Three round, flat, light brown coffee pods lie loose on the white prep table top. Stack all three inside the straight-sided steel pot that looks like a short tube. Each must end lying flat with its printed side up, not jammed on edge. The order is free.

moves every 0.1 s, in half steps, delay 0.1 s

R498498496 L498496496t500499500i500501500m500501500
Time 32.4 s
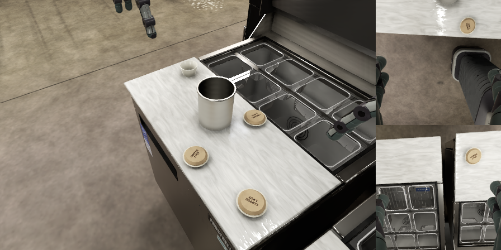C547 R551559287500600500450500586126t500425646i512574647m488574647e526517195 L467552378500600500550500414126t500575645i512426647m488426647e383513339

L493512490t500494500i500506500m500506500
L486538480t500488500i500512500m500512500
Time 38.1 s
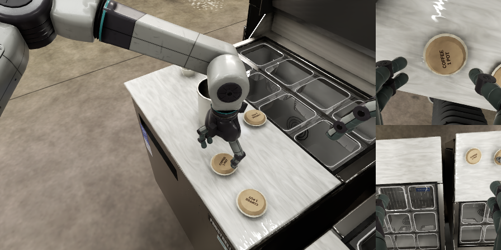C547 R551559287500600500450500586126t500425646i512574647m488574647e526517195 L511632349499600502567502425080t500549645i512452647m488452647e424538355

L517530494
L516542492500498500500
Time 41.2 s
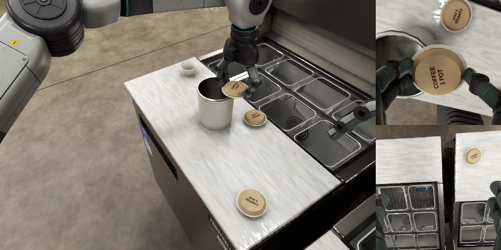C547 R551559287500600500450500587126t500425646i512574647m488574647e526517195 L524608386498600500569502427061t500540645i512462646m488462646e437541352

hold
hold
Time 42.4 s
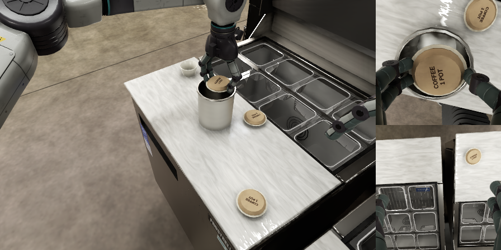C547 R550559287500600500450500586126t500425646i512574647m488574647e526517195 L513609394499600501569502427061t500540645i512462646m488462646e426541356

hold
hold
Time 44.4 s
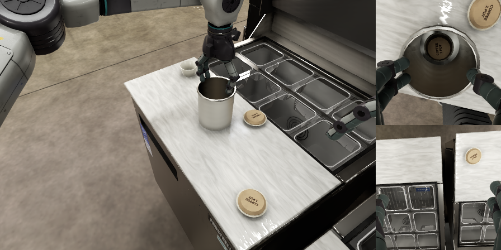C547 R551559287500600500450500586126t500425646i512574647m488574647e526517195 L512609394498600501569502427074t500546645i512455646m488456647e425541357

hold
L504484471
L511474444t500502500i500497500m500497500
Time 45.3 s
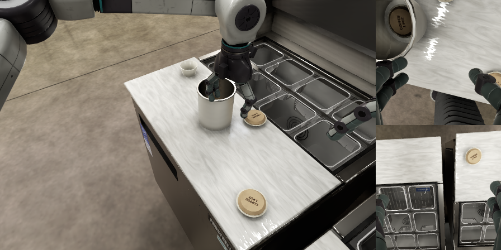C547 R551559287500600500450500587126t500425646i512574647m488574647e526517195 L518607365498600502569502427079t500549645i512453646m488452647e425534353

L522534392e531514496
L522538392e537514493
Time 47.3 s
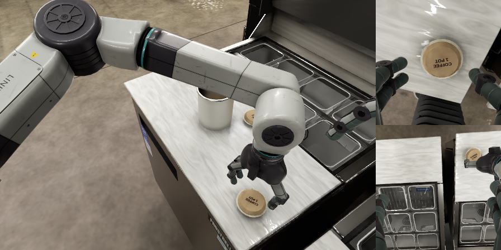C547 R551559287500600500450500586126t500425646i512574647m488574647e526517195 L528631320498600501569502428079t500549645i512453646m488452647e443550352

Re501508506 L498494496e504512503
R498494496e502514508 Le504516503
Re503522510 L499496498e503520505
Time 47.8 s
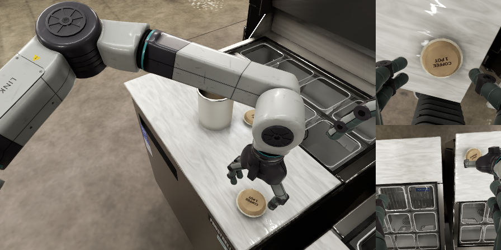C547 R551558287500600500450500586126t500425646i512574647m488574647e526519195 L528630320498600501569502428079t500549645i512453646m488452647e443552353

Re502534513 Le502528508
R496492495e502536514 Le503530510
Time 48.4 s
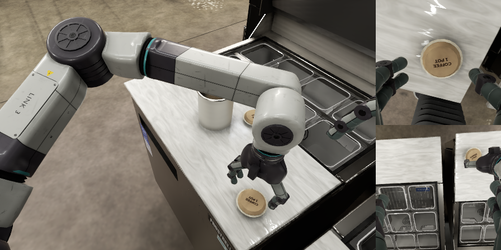C547 R551558287500600500450500587126t500425646i512574647m488574647e527528198 L528630320498600501569502428079t500549645i512453646m488452647e442560356

R498498496e501540520 Le507534510
Re501542521 Le507538510
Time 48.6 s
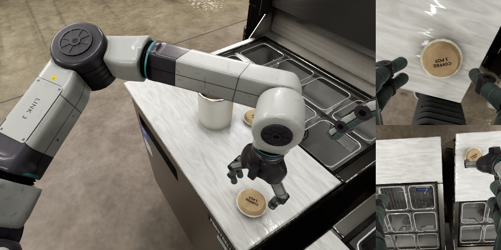C547 R551558287500600500450500586126t500425646i512574647m488574647e527532199 L528630320498600501569502428079t500549645i512453646m488452647e443563357

R498498496e500542524 L499498498e509538509
Re500534522 Le508532507
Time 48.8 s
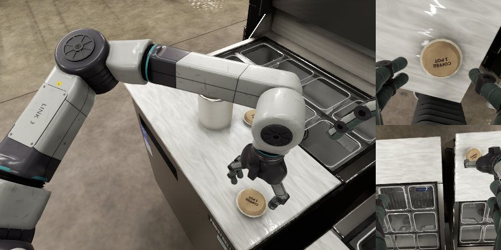C547 R551558287500600500450500586126t500425646i512574647m488574647e527535200 L528630320498600501569502428079t500549645i512453646m488452647e443567358

R498498496e500526518 L498498496e509522505
Re500518513 Le507514501
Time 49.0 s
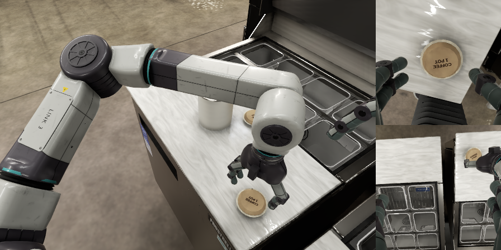C547 R551559287500600500450500586126t500425646i512574647m488574647e527539202 L528631320498600501569502428079t500549645i512453646m488452647e443570359

hold
hold
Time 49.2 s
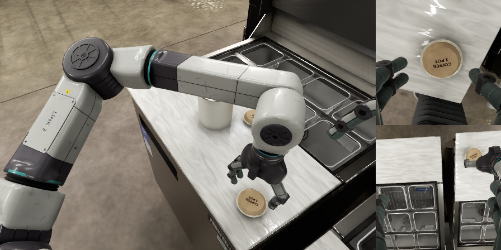C547 R551558287500600500450500587126t500425646i512574647m488574647e527540202 L528630320498600501569502428079t500549645i512453646m488452647e443572360

hold
hold
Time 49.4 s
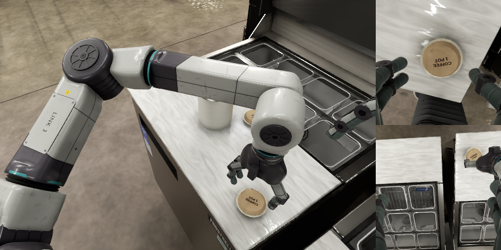C547 R551558287500600500450500586126t500425646i512574647m488574647e526540202 L528630320499600501569502428079t500549645i512453646m488452647e443572360

hold
L502522495
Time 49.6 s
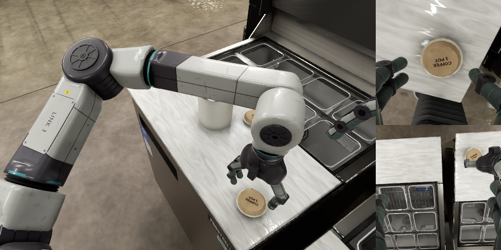C547 R551558287500600500450500586126t500425646i512574647m488574647e527540203 L527630320498600501569502428079t500549645i512453646m488452647e443572360

L503544492
L503552492500502500500
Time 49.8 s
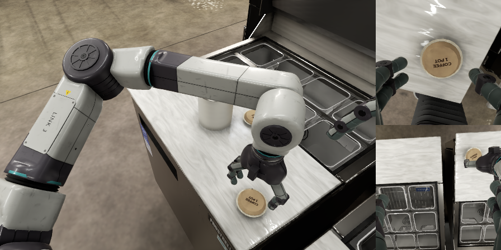C547 R551558287500600500450500586126t500425646i512574647m488574647e527540203 L528632320498600501569502428079t500549645i512453646m488452647e444572360

L502542495t500496500i500503500m500503500
L498534496t500491500i500509500m500509500
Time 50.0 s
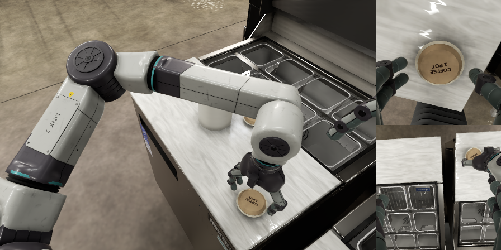C547 R551558287500600500450500586126t500425646i512574647m488574647e527541203 L528638319498600501569502428079t500549645i512453646m488452647e445574360

L498524496t500487500i500512500m500512500
L499510498t500490500i500511500m500511500
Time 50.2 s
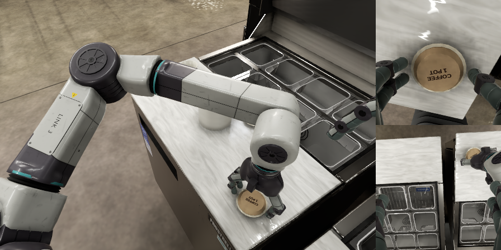C547 R551559287500600500450500586126t500425646i512574647m488574647e527541203 L528642319498600501569502427073t500546645i512455646m488455647e445575360

L499504498t500498500i500502500m500502500
Lt500494500i500503500m500503500
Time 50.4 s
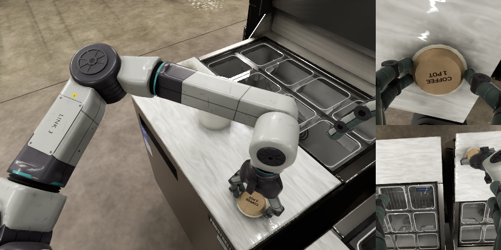C547 R551558287500600500450500586126t500425646i512574647m488574647e527540203 L528643319499600501569502427063t500541646i512461647m488461647e445575360

Lt500489498i500506499m500506499
Lm500507499
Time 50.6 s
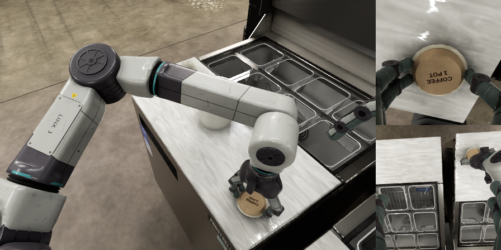C547 R551558287500600500450500586126t500425646i512574647m488574647e527540203 L528643319499600501569501427063t500541645i512461647m488461647e445575360

Lt500487498i500509499m500509499
Lm500509499
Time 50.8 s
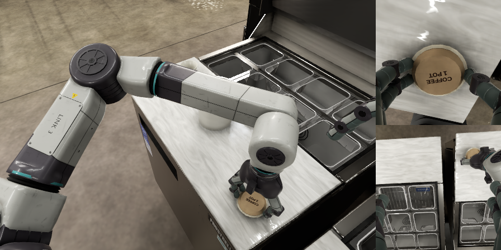C547 R551559287500600500450500587126t500425646i512574647m488574647e527541203 L528643319499600501569501427061t500540645i512462646m488462646e445575360

hold
L496500502e504512505
L495484513
L491462528
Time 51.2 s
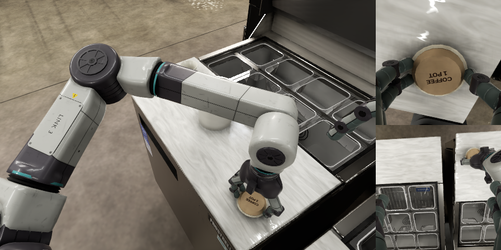C547 R551559287500600500450500586126t500425646i512574647m488574647e527540203 L528643319499600501569501427061t500540645i512462646m488462646e445576361

L487436546500502500500
L482422560
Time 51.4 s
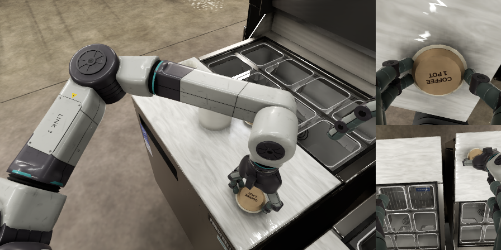C547 R551559287500600500450500586126t500425646i512574647m488574647e527540203 L528640322498600501569502427061t500540645i512462646m488462646e443575361

L480416569500500500500
L480418578e469492506
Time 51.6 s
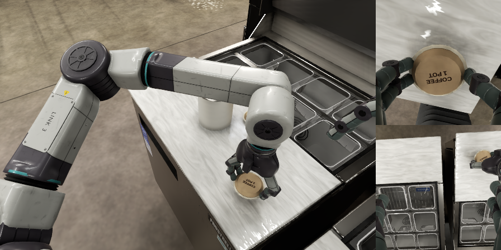C547 R551558287500600500450500587126t500425646i512574647m488574647e527540203 L526632328499600501568502427061t500540645i512462646m488462646e439573362

L479424581e474498506
L480428587e476498505
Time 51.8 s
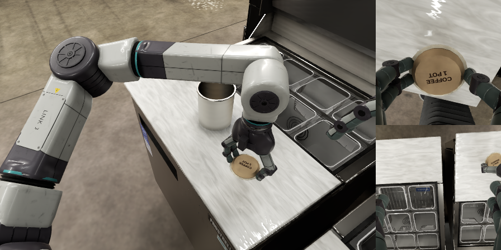C547 R551558287500600500450500587126t500425646i512574647m488574647e527540202 L524624336499600501568501427061t500540645i512462646m488462646e435572363

L475434592e479496503
L474440594
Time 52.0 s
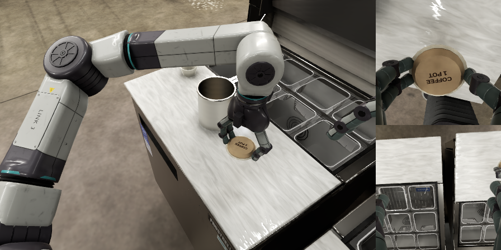C547 R551559287500600500450500587126t500425646i512574647m488574647e527541203 L523617346499600501568501427061t500540645i512462646m488462646e432572364

L473454597
L474460603
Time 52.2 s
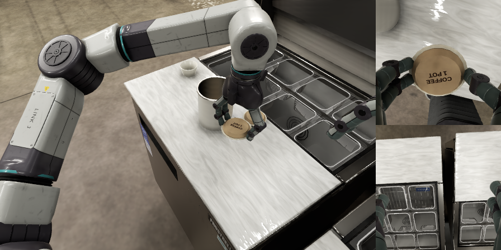C547 R551558287500600500450500586126t500425646i512574647m488574647e527540202 L520611356499600500568501427061t500540645i512462646m488462646e429571364

L474474603e497508504
L474484608
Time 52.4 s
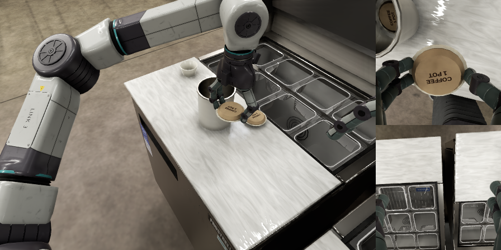C547 R551558287500600500450500586126t500425646i512574647m488574647e527540202 L518607366499600500568501427061t500540645i512462646m488462646e427571364

L475502601
L475510592
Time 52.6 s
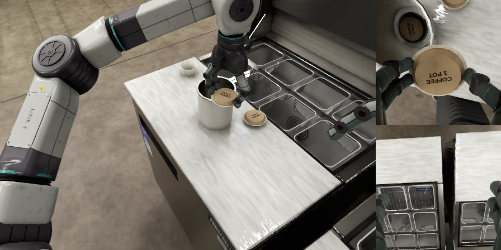C547 R551559287500600500450500587126t500425646i512574647m488574647e527541203 L515606378498600500568501427061t500540645i512462646m488462646e426572365

L479518568
L487518546
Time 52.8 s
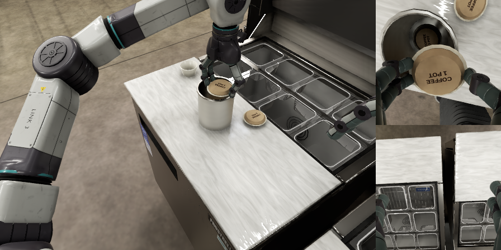C547 R551559287500600500450500586126t500425646i512574647m488574647e527541203 L513607388498600500568501427061t500540645i512462646m488462646e425573365

L494510520
hold
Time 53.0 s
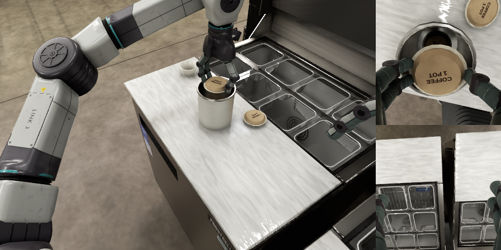C547 R551558287500600500450500586126t500425646i512574647m488574647e527541202 L512609394498600500568501427061t500540645i512462646m488462646e425573366

hold
hold
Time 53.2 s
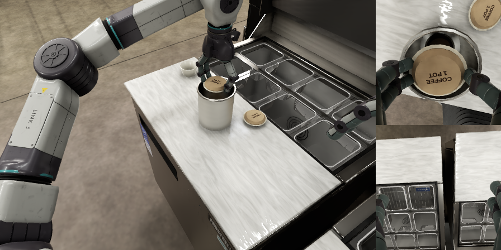C547 R551559287500600500450500586126t500425646i512574647m488574647e527541202 L512610395498600501568502427061t500540645i512462646m488462646e425574366

hold
hold
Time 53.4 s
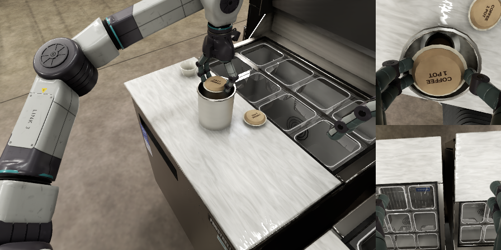C547 R551558287500600500450500586126t500425646i512574647m488574647e527541202 L512610395498600501568502427061t500540645i512462646m488462646e425574366

L500496496
hold
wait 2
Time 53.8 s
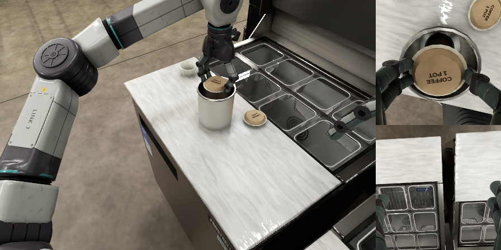C547 R551559287500600500450500586126t500425646i512574647m488574647e527541202 L512610395498600501568502427061t500540645i512462646m488462646e425574366

Lt500494500i500505500m500505500
Lt500501500i500501500m500501500
Li500499500m500499500
Lt500501500i500498500m500498500
Lt500501500i500497500m500497500
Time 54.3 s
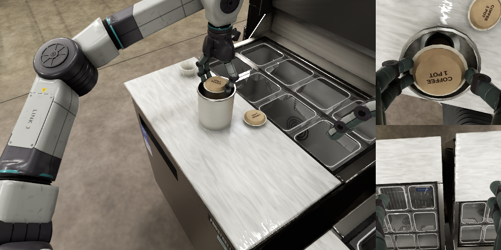C547 R551559287500600500450500586126t500425646i512574647m488574647e527541202 L512610395498600501568502427064t500542645i512461647m488461647e425574366

Lt500502500i500497500m500497500
Lt500505500i500495500m500495500
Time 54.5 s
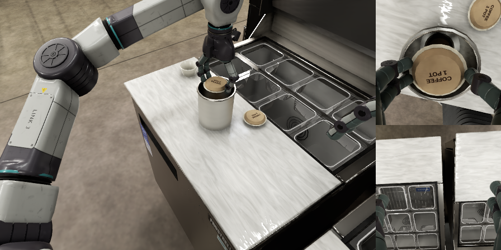C547 R551559287500600500450500586126t500425646i512574647m488574647e527541202 L512610395498600501568502427066t500542645i512460647m488459647e425574366

Lt500504500m500496500
hold
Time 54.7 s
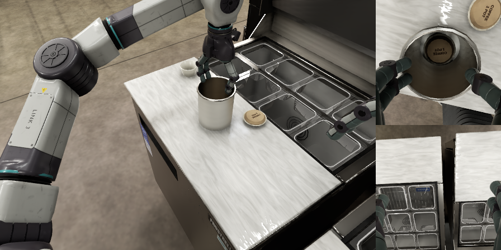C547 R551559287500600500450500586126t500425646i512574647m488574647e527541202 L512610395498600501568502427071t500545645i512457647m488457647e425574366

hold
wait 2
L522488494502508499500
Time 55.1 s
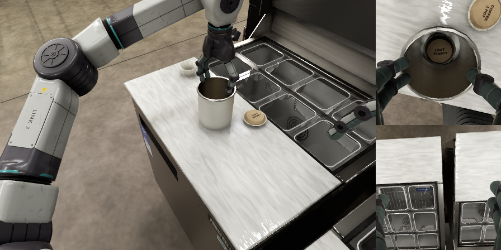C547 R551559287500600500450500586126t500425646i512574647m488574647e527541202 L512610395498600501568502427074t500546645i512455647m488455647e425574366

L548480490503516496500t500502500i500497500m500497500
L575472486503520496500t500503500e583492478
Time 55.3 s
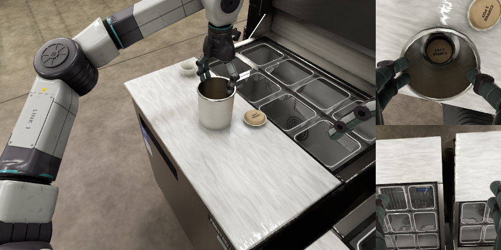C547 R551559287500600500450500587126t500425646i512574647m488574647e527541202 L513609395499600501567502426074t500546645i512455647m488455647e426573365

L587472487503518496500e602496471
L584490486504516498500
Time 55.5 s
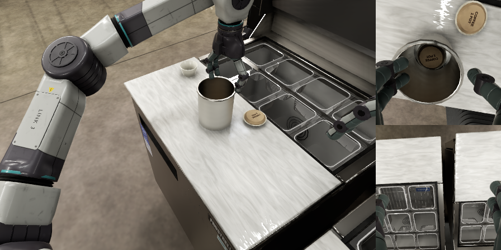C547 R551559287500600500450500586126t500425646i512574647m488574647e527541202 L520607394500600502562501421077t500548645i512454647m488453647e434572363

L574508489504514498500
L564530489503514496500e572532483
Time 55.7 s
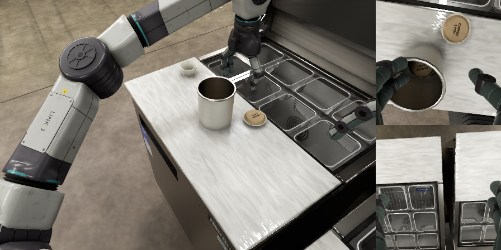C547 R551559287500600500450500586126t500425646i512574647m488574647e527540202 L530605392501600503557502418079t500549645i512453647m488453647e443571360

L554558492505516496500e548548495
L539584493505518496500e524552508
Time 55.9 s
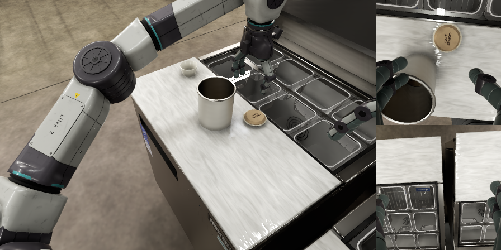C547 R551559287500600500450500586126t500425646i512574647m488574647e527540202 L537608391502600503552502415079t500549645i512453647m488453647e450574357

L523592493505520496500
L511588495503518496500
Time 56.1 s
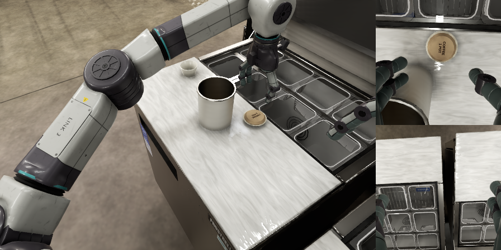C547 R551559287500600500450500586126t500425646i512574647m488574647e527540203 L542617391503600505547503412079t500549645i512453647m488453647e452578358

L503568496502518495500
L500544496502516495500
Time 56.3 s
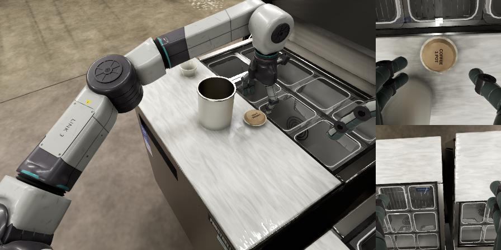C547 R551559287500600500450500586126t500425646i512574647m488574647e527541203 L543627391504600505541503409079t500549645i512453647m488453647e451582360

hold
L498502496
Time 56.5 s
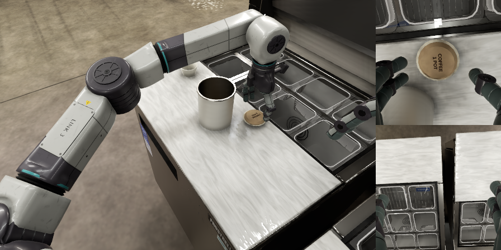C547 R551558287500600500450500587126t500425646i512574647m488574647e527541202 L544632391507600505535503407079t500549645i512453647m488453647e449584362

hold
hold
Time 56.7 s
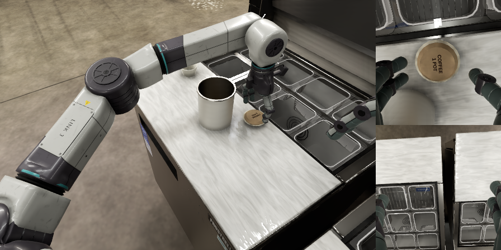C547 R551558287500600500450500586126t500425646i512574647m488574647e527541202 L544633391507600506534503406079t500549645i512453647m488453647e448585362

L499516498500504500500
L498534501500508500500
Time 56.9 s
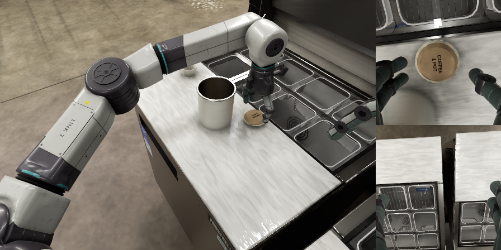C547 R551559287500600500450500587126t500425646i512574647m488574647e527541202 L544633391507600506534503406079t500549645i512453647m488453647e448585362

L498540501501510502500
L497534499501510502500t500496500i500503500m500503500
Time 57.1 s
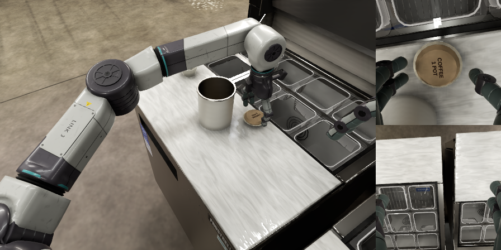C547 R551559287500600500450500586126t500425646i512574647m488574647e527541203 L543638391507600505531503405079t500549645i512453647m488453647e448586363

L498524496500510500500t500490500i500508500m500509500
L498514496500508500500t500487500i500512500m500512500
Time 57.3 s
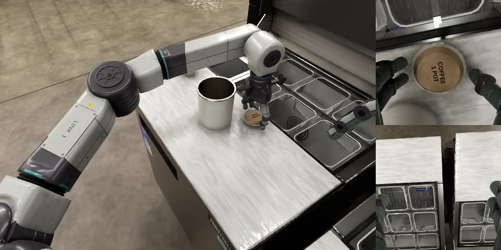C547 R551559287500600500450500586126t500425646i512574647m488574647e527541203 L544642391506600505527503404077t500547645i512454647m488454647e448587363

L498506496i500511500m500511500
L499504498500502500500t500496500i500502500m500502500
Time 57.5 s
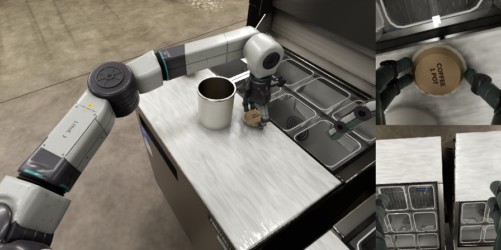C547 R551558287500600500450500586126t500425646i512574647m488574647e527541202 L544642391507600505525503403063t500541645i512461647m488460647e448588363

L497504499t500493500i500503500m500504500
Lt500488499i500506499m500506499
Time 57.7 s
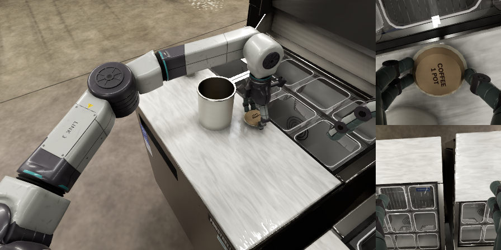C547 R551558287500600500450500587126t500425646i512574647m488574647e527541202 L544643391507600504525502403063t500541645i512461647m488461647e448588363

Lt500489499m500507499
L497504499503500501500t500487498i500509499m500509499
Lm500509499
hold
